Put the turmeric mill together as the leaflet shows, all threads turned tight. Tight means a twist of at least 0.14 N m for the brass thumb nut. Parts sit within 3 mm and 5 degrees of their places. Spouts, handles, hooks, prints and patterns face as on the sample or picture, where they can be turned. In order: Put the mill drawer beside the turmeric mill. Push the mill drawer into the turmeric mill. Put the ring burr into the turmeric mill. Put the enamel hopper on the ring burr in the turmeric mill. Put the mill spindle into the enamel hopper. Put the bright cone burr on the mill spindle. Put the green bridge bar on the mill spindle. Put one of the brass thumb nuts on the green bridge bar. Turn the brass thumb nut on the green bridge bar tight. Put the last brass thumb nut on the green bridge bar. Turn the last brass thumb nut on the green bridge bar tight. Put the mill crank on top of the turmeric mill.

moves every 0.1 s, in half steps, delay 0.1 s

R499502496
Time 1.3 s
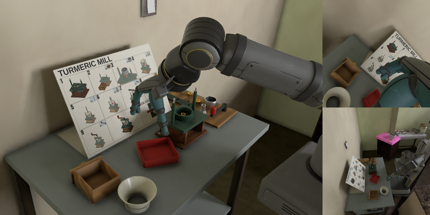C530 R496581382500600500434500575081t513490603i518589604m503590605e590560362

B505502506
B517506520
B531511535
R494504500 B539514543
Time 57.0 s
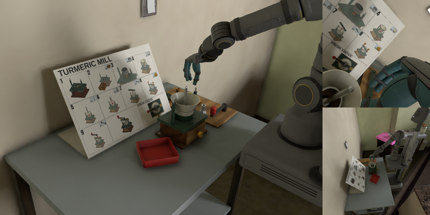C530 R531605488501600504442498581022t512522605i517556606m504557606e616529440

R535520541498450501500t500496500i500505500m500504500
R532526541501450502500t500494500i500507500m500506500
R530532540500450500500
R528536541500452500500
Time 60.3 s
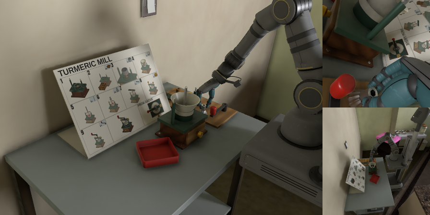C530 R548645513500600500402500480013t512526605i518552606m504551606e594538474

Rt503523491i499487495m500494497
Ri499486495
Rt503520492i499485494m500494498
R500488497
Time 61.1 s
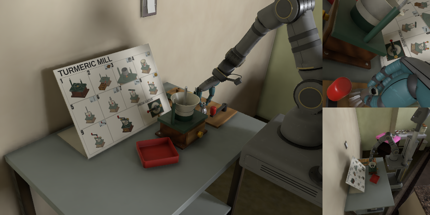C530 R547640513500600500402500482009t511529604i519552605m503550605e597535470

R456388470500524500500
R446384468498526501500
R442384465498528501500
R440384459498528501500t505520492
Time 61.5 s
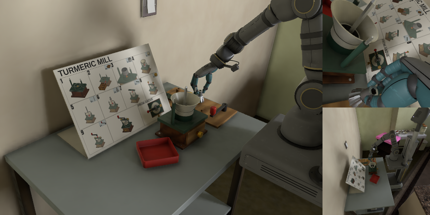C530 R541625509500600500400500493009t511529604i519552605m503550605e604531462

R443386453500528500500
R447390442501528502500
R454398427500530503500
R463408416500530503500
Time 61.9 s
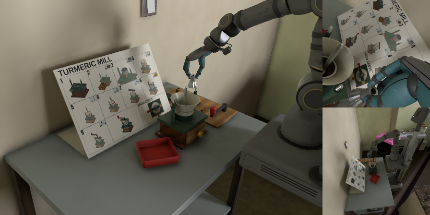C530 R531604501500600500401500511009t512529604i519552605m503550605e615528453

R470420405498528501500
R478438409500524500500
R485458422500520500500
R491476444500514500500
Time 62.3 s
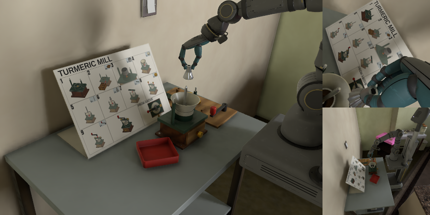C530 R526592487500600500403500525009t512529604i519552605m503550605e622528448

R496490468
R498496484498504501500
hold
hold
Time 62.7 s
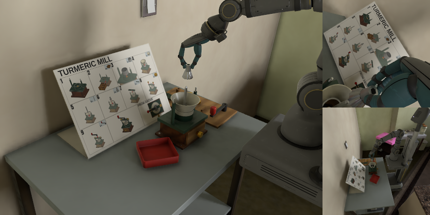C530 R525590482499600500405499530009t512529604i519552605m503550605e623528447

hold
hold
Rt505520492i498484494
R502510496501502502500
R502528496504508502500
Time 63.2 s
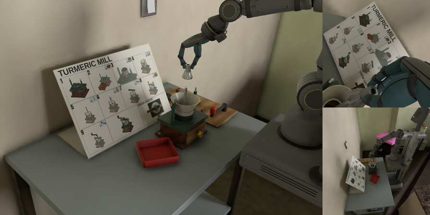C530 R525590482499600500405499530009t512529604i519552605m503549605e623528447

R502540496504512502500
R500542497504512502500
R500538497
R500534497
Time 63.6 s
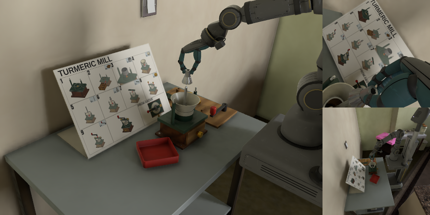C530 R525596482498600501407498535009t513529604i518552606m503549605e622528447

R500532497
R500538497
R500546497
R501554494
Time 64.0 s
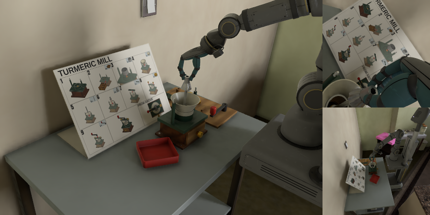C530 R525602482498600502407497536009t513529604i518552606m503549605e620528448

R501564494501498502500
R500574497
R500580497
R500576497500500500500
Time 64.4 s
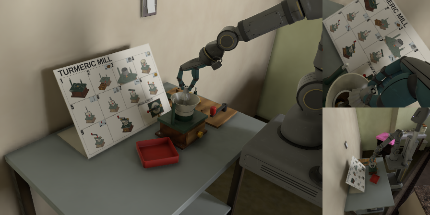C530 R525613482497600502407497535009t513529604i518552606m503549605e615528450

R501566494
R499552496i498483493m501497498
R501536494
hold
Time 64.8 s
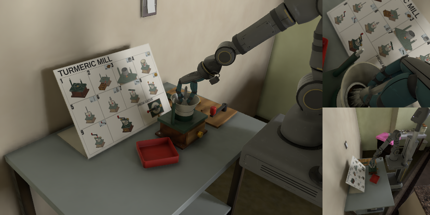C530 R525623482497600502407497535009t513529604i518552606m503549605e610529452

hold
hold
R499500496
Rt501520492i500484493m500497499
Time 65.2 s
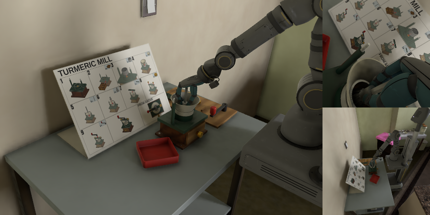C530 R525625482497600502407497535009t514529604i516552606m504549604e609529453

hold
hold
R499502496
hold
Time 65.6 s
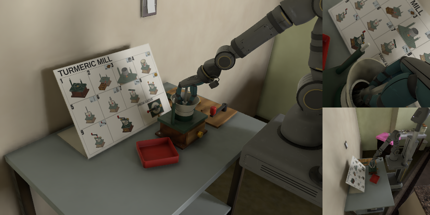C530 R525625482497600502407497535010t513529604i516553605m503549605e609529453

hold
Rt501515495i500488496m500497499
Rt500505499i500496499m500499500
R499500496t500499500i500501500m500501500
Rt500499500i500501500m500502500
Rt500498500i500502500m500502500
Rt500498500i500502500m500503500
Rt500493500i500505500m500507500
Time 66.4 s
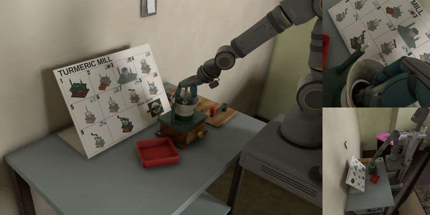C530 R525625482497600502407497535014t513526605i516555605m503551605e609529453

Rt500490500i500508500m500510500
Rt500492500i501506500
Ri501503500
Ri501500500
